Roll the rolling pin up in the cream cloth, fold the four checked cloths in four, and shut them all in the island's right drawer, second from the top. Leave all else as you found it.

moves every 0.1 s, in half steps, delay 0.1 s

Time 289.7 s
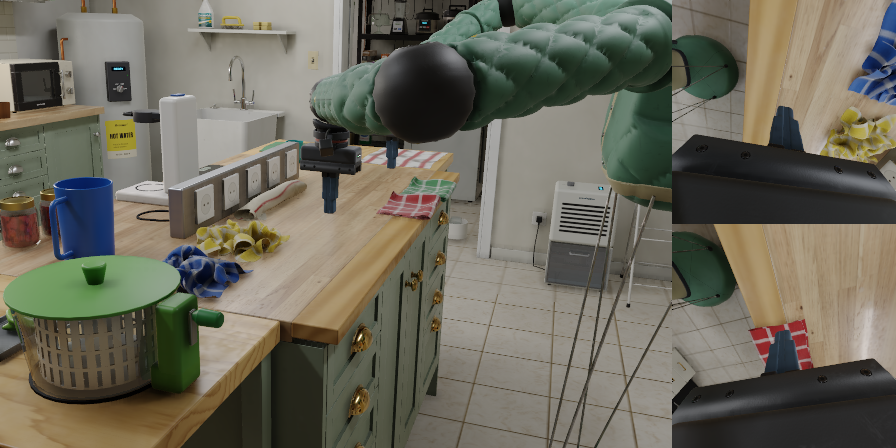C516 R535589677500600500406500534000e627482753 L495589564500600500406500534000e525518444

B502543500
B502537500
B501532500
B501526500
B501519500
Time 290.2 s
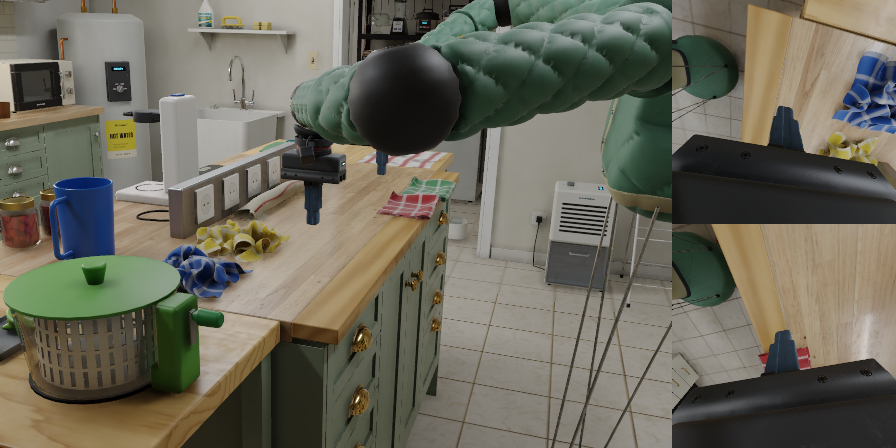C516 R528589657500600500406500534000e618482731 L487589544500600500406500534000e516518422

B500513500
hold
hold
hold
hold
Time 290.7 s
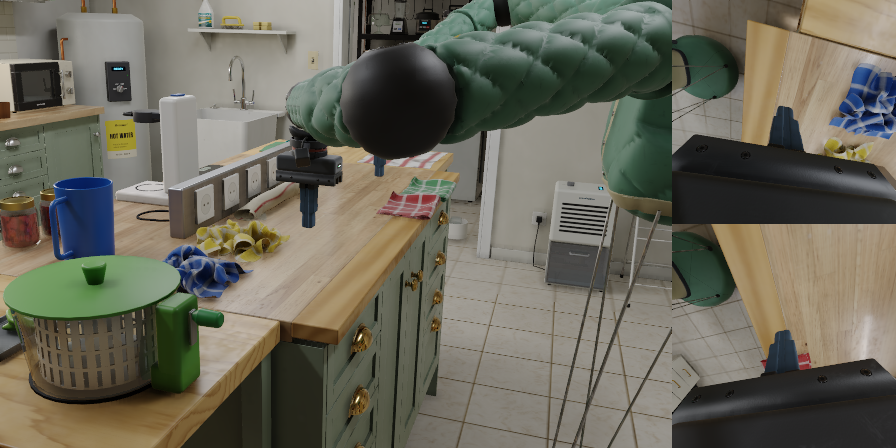C516 R527589654500600500406500534000e617482728 L486589541500600500406500534000e515518419

hold
hold
R472508480 L488508526
R441518466 L473518556
R424526459 L464526572
